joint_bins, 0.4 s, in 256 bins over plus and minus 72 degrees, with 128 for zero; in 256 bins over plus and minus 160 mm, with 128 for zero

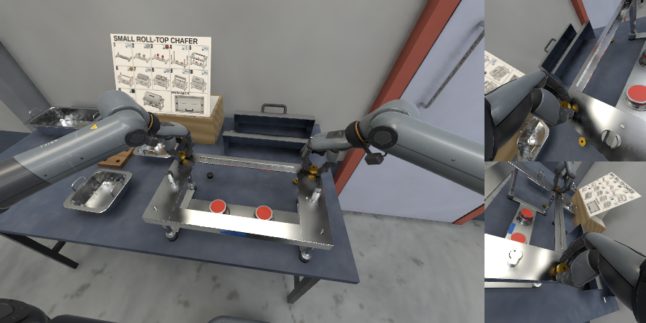R joints 49 78 -46 122 94 -54 -11, 531 -157 193, 2 1 -100, 46 89 2, 21, tips 16 28 124, 25 65 125, 6 65 125, -13 41 65. L joints 24 78 -23 124 73 -61 16, 542 249 187, -1 1 -100, -85 53 2, 14, tips 18 -33 123, 25 -62 123, 6 -66 124, -13 -42 57. Torso joints 626. Base. Camera 129 9 603, 70 8 -71, 12 -99 0

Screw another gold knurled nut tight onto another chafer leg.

128 128 128 129 126 129 131 7 129 140 124 127 123 127 128 123 126 128 128 127 128 128 128 128 128 128 128 0 128 128 128 128 128 128 128 128 128 128 128 128 128 128 128 128
